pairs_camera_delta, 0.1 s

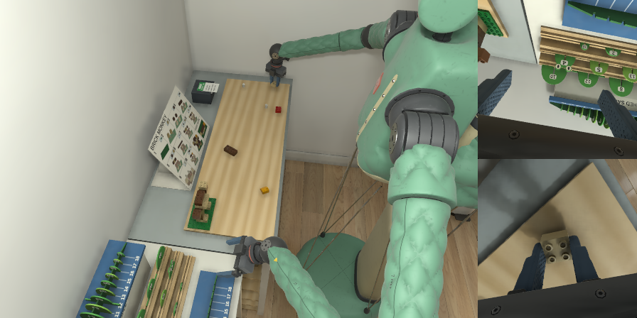R 209 -444 2077, 1 64 76, 80 45 -39, 31. L -45 342 1229, -74 28 61, -24 75 -62, 110. Base. Camera 2112, -1 -64 -77

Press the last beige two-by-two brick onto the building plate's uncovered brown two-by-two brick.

R: position x=-12 y=+8 z=-41 rotation rx=+0.0 ry=+1.4 rz=+1.6 grip=-10 | L: position x=+0 y=+0 z=+0 rotation rx=+0.1 ry=+0.0 rz=+0.0 | base forward=+0 left=+0 turn_left=+0.0
